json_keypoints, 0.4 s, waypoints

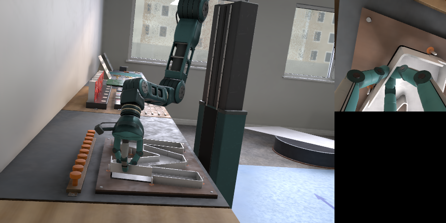R 394 306 59, -1 -1 -100, -43 -90 1, 0, tips 0 -10 152, 5 3 149, -6 3 151. Base. Camera 673 1214 422, -39 -90 -19, -92 38 11
{"arm": {"points": [395.4, 306.8, 178.9, 397.9, 314.9, 58.8, 389.2, 296.9, 59.1], "thumb": [0.0, -9.7, 152.0], "index": [5.3, 3.0, 149.5], "middle": [-5.6, 3.2, 151.3]}, "base": [0.0, 0.0, 0.000]}

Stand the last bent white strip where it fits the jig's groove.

{"arm": {"points": [392.2, 305.5, 151.1, 403.7, 332.3, 30.7, 377.1, 277.0, 31.5], "thumb": [2.0, 25.3, 124.9], "index": [-28.8, -24.0, 103.4], "middle": [17.3, -18.7, 130.3]}, "base": [-0.2, 0.0, 0.000]}
